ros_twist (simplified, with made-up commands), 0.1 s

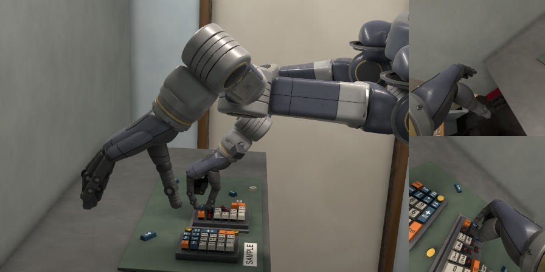R 484 -18 55, 0 0 -100, 100 0 0, 4, tips 15 33 125, 15 60 126, 7 43 72, -9 41 64, -21 40 58. L 523 482 287, 0 0 -100, -100 0 0, 96, tips 15 12 123, 21 -106 124, 4 -106 125, -13 -107 122, -28 -104 102. Base. Camera 344 1189 607, 11 -95 -30, -99 -12 2

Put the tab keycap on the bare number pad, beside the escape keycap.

right_twist: {linear: {x: -0.002, y: -0.002, z: -0.009}, angular: {x: 0.00, y: 0.00, z: 0.00}}
right_gripper: {position: 0.001}
right_thumb: {thumb_x: 0.008, thumb_y: -0.009, thumb_z: 0.009}
right_index: {index_x: 0.000, index_y: 0.000, index_z: 0.000}
right_middle: {middle_x: 0.000, middle_y: 0.000, middle_z: 0.000}
right_ring: {ring_x: 0.000, ring_y: 0.000, ring_z: 0.000}
right_little: {little_x: 0.000, little_y: 0.000, little_z: 0.000}
left_twist: {linear: {x: 0.000, y: 0.000, z: 0.000}, angular: {x: 0.00, y: 0.00, z: 0.00}}
left_gripper: {position: 0.096}
left_thumb: {thumb_x: 0.000, thumb_y: 0.000, thumb_z: 0.000}
left_index: {index_x: 0.000, index_y: 0.000, index_z: 0.000}
left_middle: {middle_x: 0.000, middle_y: 0.000, middle_z: 0.000}
left_ring: {ring_x: 0.000, ring_y: 0.000, ring_z: 0.000}
left_little: {little_x: 0.000, little_y: 0.000, little_z: 0.000}
cmd_vel: {linear: {x: 0.000, y: 0.000}, angular: {z: 0.00}}
